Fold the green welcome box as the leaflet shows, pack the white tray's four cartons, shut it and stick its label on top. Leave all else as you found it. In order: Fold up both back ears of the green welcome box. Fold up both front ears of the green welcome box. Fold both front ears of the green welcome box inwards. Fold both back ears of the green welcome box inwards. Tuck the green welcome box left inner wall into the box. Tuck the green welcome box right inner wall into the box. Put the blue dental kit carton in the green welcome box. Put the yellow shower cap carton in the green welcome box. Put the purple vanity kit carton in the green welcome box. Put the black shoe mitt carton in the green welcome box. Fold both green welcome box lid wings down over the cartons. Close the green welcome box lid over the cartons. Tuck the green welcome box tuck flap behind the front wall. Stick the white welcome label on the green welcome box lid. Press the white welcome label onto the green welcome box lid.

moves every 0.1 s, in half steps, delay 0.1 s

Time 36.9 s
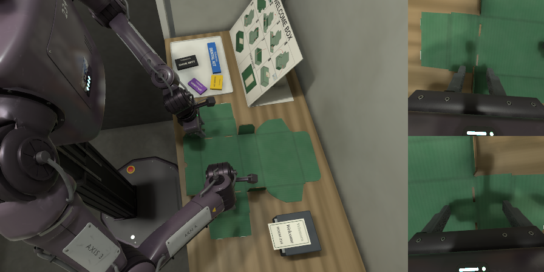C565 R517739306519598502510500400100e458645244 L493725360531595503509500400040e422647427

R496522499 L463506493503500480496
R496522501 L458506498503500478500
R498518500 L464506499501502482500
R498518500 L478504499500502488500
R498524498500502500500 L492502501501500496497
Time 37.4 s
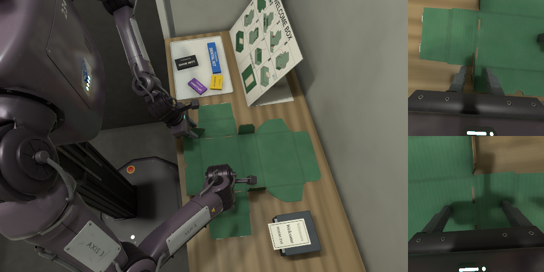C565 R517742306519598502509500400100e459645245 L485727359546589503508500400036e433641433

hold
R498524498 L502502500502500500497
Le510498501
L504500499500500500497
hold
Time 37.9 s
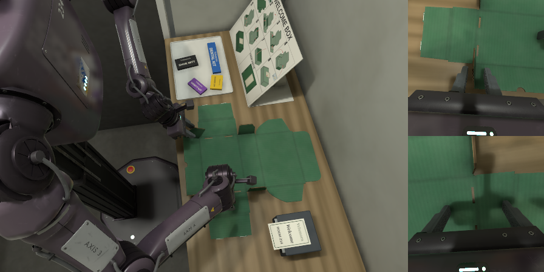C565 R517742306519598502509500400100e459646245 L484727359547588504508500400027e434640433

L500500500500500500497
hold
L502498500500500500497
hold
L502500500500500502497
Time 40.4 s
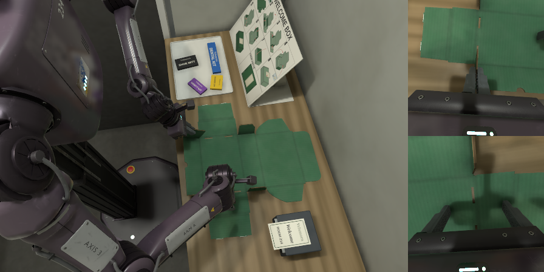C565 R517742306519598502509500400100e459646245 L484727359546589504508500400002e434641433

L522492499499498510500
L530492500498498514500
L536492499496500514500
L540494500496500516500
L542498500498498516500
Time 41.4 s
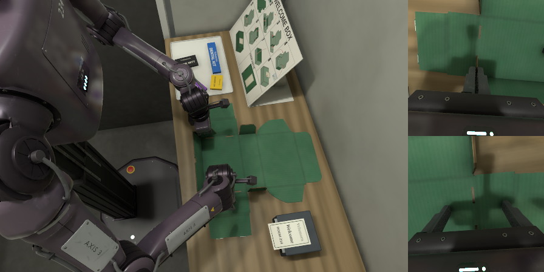C565 R517742306519598502508500400100e459646246 L500729361515599502508501400003e424654410

L530528500497498518500
L524528499498498516500
L517524496498498512500
L509516495
L507510497498498500500
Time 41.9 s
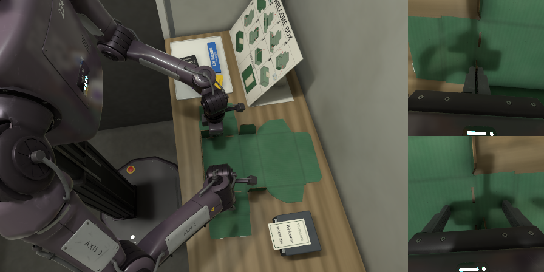C565 R517742306519598502508500400100e459646246 L505733361502600501508501400003e431655400

L507510497
hold
R496524499500498500500
R496524499502498488500
R496524499501498476500
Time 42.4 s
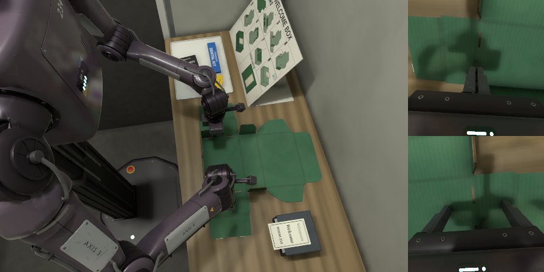C565 R517742306521598502508500400100e459646245 L505734361502600500508500400002e431655400

R496524499502498470500
R496524499502500470500
R494524499502500472500e505494491
R494524499503500476500e506498501
R494524499503500482500
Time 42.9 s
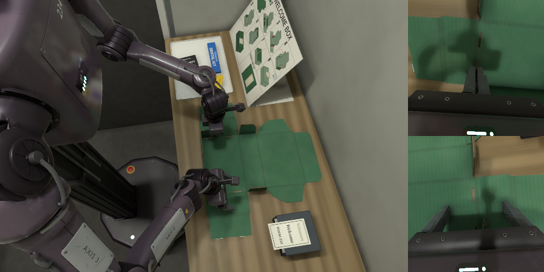C565 R517742306551586504508500400100e458642238 L505734361502600500508500400002e431655400

R496524499502500486500
R496524499501500492500
R494526499501498494500
hold
hold
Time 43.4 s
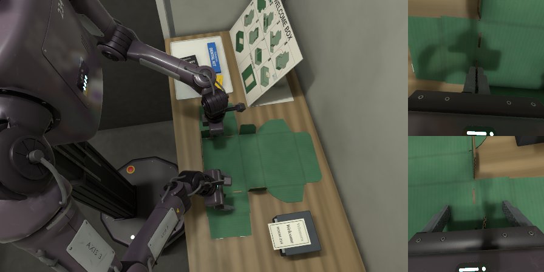C565 R517741306557582505508500400100e458642238 L505734361502600500508500400002e431655400

L505508497500500500538
hold
R492526497501500496500
hold
hold
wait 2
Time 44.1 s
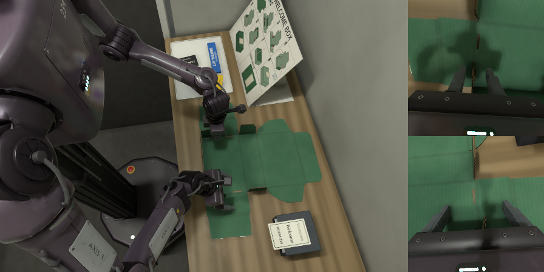C565 R517741306557582505508500400100e458642238 L506735361502600500508500400040e432655400

hold
L504500501
L528500502
L558498504500500498500
L584496506
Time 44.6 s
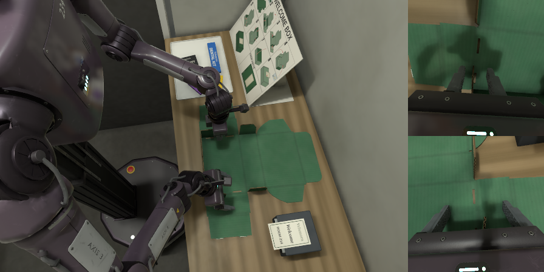C565 R517741306557582505508500400100e458642238 L512735361503600500508500400040e437654399

L598494508500500498500
L602492508
L596494509501502496500
L580494507
L560496506
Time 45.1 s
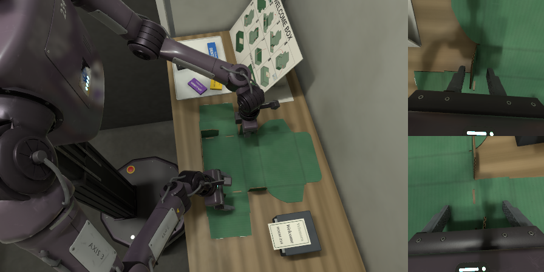C565 R517741306557582505508500400100e458642238 L538733363504600501508500400040e460645392

L532496503
hold
hold
hold
hold
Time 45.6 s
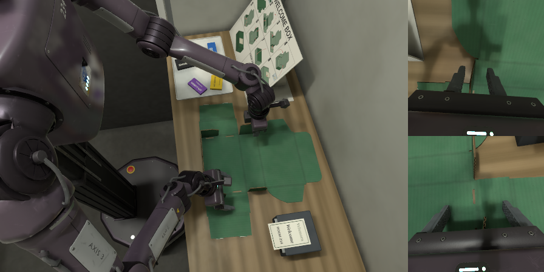C565 R517741306557582505508500400100e458642238 L542733364505600501508500400040e464642391

hold
L500500502
hold
hold
L498500500
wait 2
L500506502500500498497
L499510504498500498496
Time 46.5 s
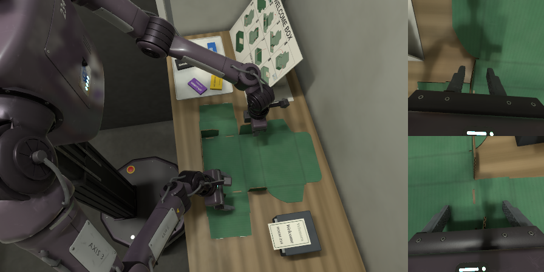C565 R517741306557582505508500400100e458642238 L542733364505600501508500400040e463642391

hold
hold
L498500502500500500497
hold
L500500500500500500497
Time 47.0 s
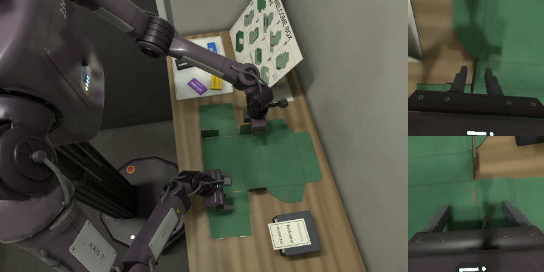C565 R517741306557582505508500400100e458642238 L541734364506600500507499400033e463643391

hold
L500500500500500500497
hold
L500500500500500500497
hold
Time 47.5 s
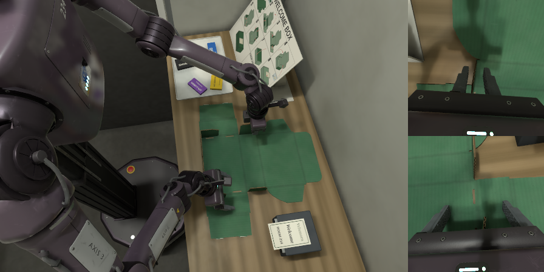C565 R517741306557582505508500400100e458642238 L541734364506600500507499400027e463642391

L500498500500500500497
hold
L498500500500500500497
hold
L500500500500500500497
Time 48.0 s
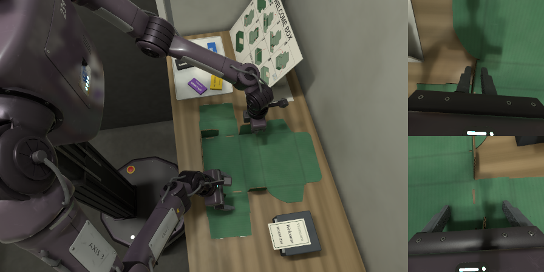C565 R517741306557582505508500400100e458642238 L541734364506600500507499400018e463642391

hold
L500500500500500500497
hold
L500500500500500500497
hold
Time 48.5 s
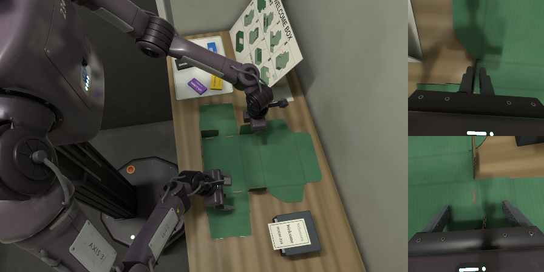C565 R517741306557582505508500400100e458642238 L541734364506600500507499400012e463642391

L500498500500500500497
hold
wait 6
L498498502
hold
hold
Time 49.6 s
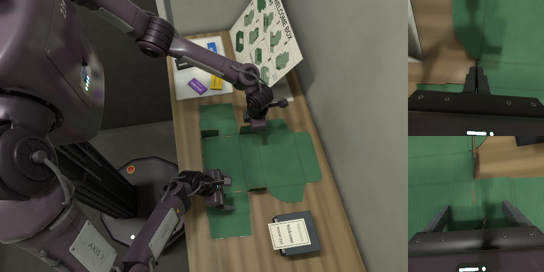C565 R517741306557582505508500400100e458642238 L541734364506600500507499400003e463643391

L494492501500500498500
L488486500501500494500
R492526497 L482480499503500490500
L476478499501500490500
L472478498502500488500
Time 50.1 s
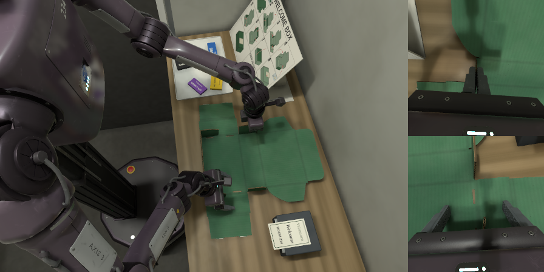C565 R517741306557582505508501400100e458642238 L539731364512599501508500400003e455648396

L468482497502500488500e457518534
L464484497502500488500
L460488494500500488500
L458492494500500488500
L458498494500502486500
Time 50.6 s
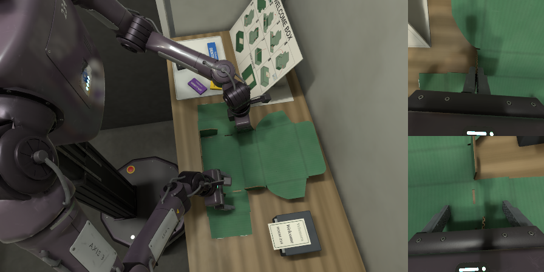C565 R517741306558582506509501400100e458642238 L530727364525597502509500400003e442651407

L458504494502502486500
L459510492502502488500
L461516492500500488500
L461522492500500488500
L464528495502502488500
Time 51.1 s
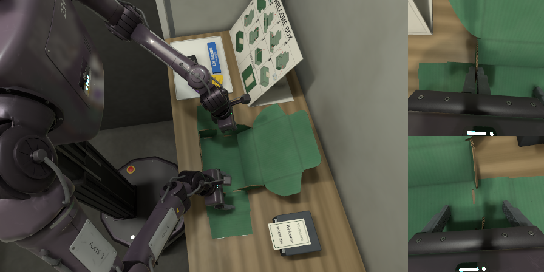C565 R517741306558582506509500400100e458642238 L520728363538592503509499400003e435649418

L470530496501502490500
L478528497501502492500
L486526498501502494500
L494524497501502496500
L498524498
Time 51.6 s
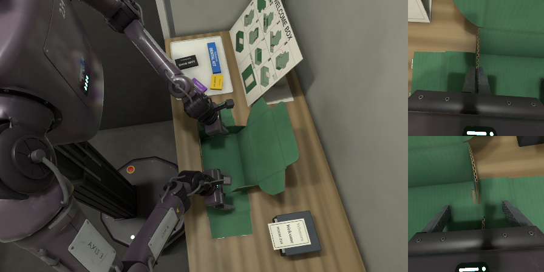C565 R517741306558582506509500400100e458642238 L515733363546589504509500400004e434648421

L502518500
hold
hold
hold
L502506498500502500497
